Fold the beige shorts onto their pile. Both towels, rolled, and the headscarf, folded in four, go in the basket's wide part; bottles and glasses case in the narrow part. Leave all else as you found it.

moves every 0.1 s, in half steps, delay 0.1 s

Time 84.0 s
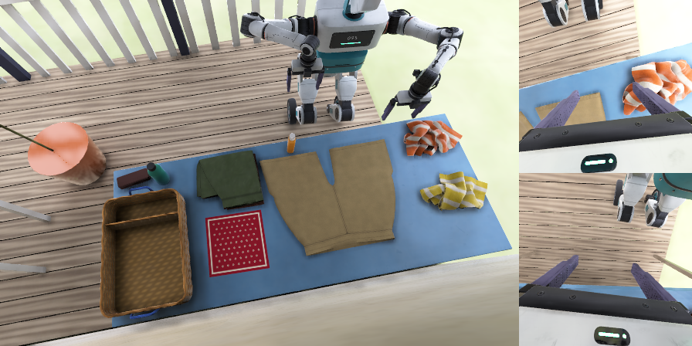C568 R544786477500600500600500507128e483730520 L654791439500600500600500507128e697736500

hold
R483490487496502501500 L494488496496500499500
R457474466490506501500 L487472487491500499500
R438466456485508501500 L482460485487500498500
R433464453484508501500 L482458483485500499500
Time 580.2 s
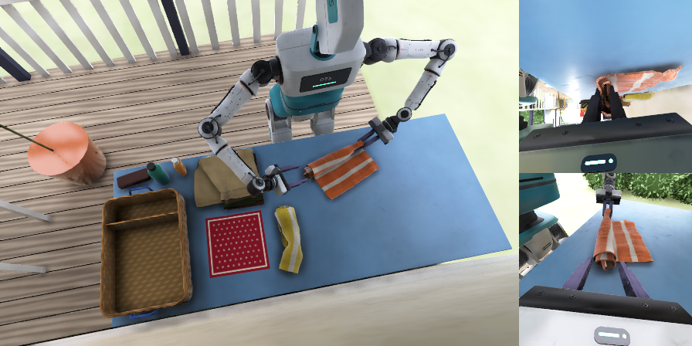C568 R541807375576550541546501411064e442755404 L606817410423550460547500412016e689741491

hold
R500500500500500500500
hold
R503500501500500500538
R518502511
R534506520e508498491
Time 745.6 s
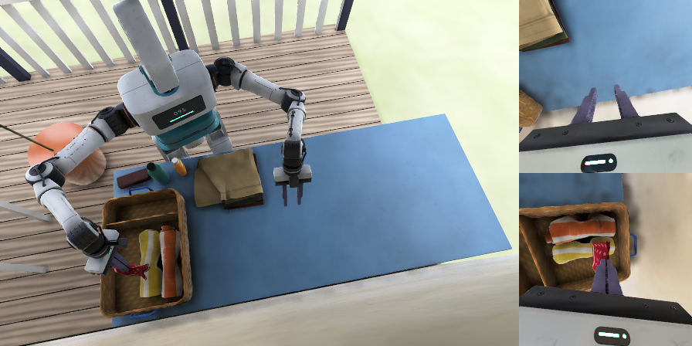C568 R374760266504597474495475403002e319713335 L525771329505590458599500511042e527740426

R445504470496476506500
R443504471498478505500
R448504471498478507500
R468504481498486505500
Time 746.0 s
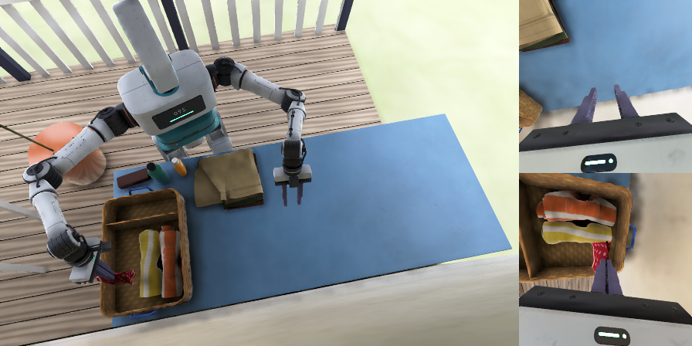C568 R361761259505596473513473405002e315715336 L525771329505590458599500511042e527740426

hold
hold
R500500500500500500500
R500500500
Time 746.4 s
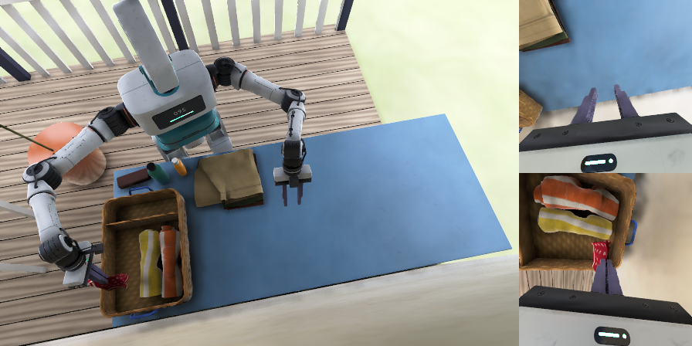C568 R359761258504596472517472406002e315716336 L525771329505590458599500511042e527740426

hold
hold
hold
hold
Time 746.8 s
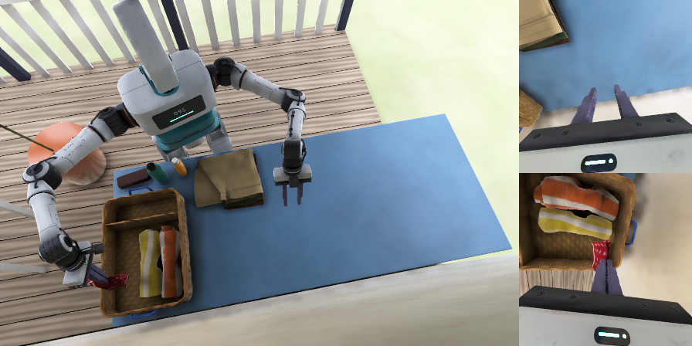C568 R359761258505596473517472405002e315716336 L525771329505590458599500511042e527740426

hold
hold
R498518488493500498500e489502506
R496538476486500496500
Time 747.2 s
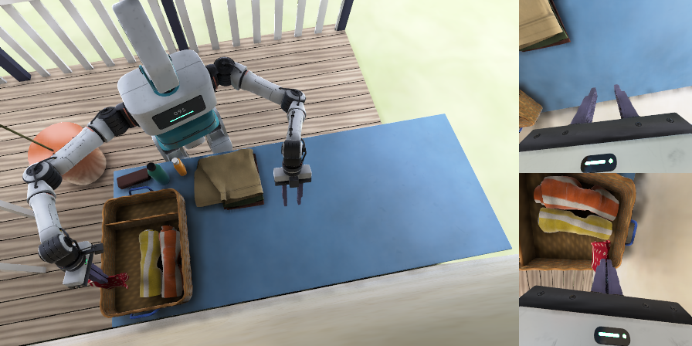C568 R359761257505596472517471406002e314716337 L525771329505590458599500511042e527741426

R495546472484500497500
R495546472484500497500
R495546472484500497500
R495546474484498497500
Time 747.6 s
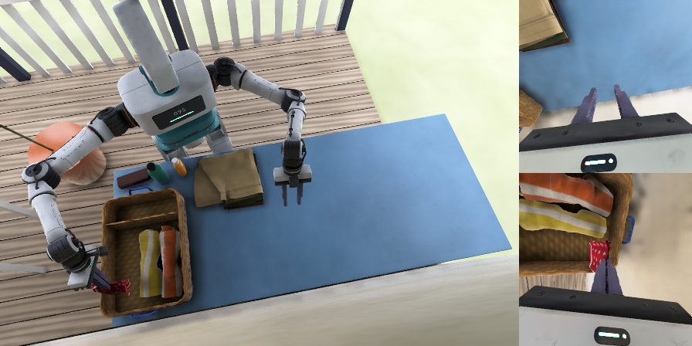C568 R358771252507592461516460410002e309721338 L525771329505590458599500511042e527741426

R497542480486498496500
R497540486489500498500
R500540487489500498500
R501542489491500499500
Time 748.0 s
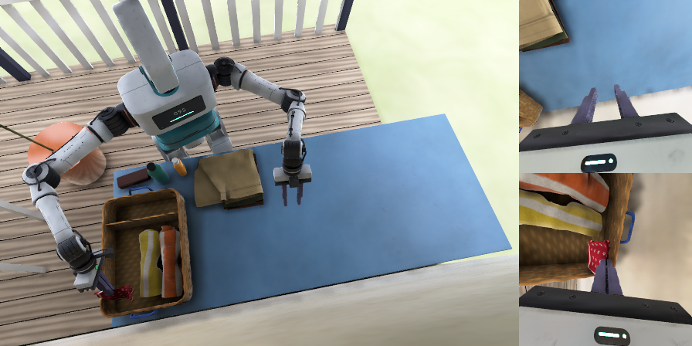C568 R357781247509587452516451414002e306725340 L525771329505590458599500511042e527741426

R501542489491500499500
R501538489491500499500
R500522494
hold
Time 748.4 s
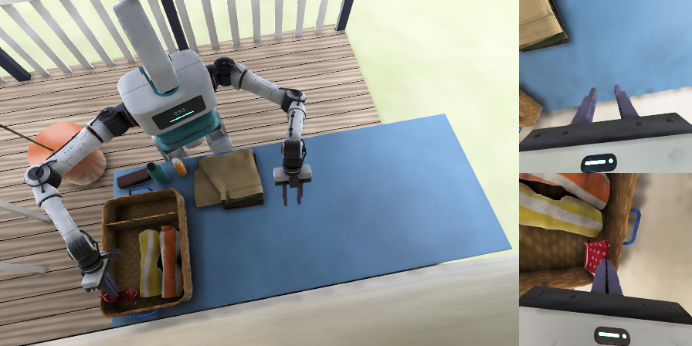C568 R357790245509584447515446417002e305728340 L525771329505590458599500511042e527741426

R500500500
hold
hold
hold
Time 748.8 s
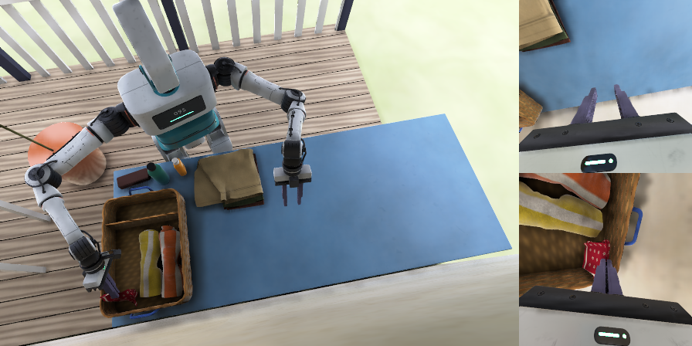C568 R357790245510584447515446417002e305728340 L525771329505590458599500511042e527741426

hold
hold
hold
hold
